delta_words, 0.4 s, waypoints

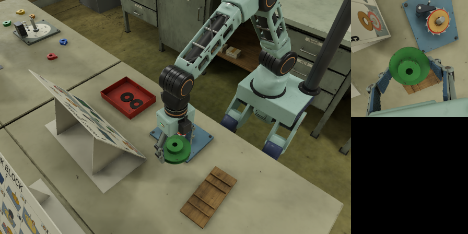R 1 707 503, -1 100 -1, 78 2 63, 101. Base. Camera 835, 0 74 67, 100 0 0

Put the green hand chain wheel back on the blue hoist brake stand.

R right 21 up 6 away 94 tipaway 1 ccw 25 close 17 B500500500
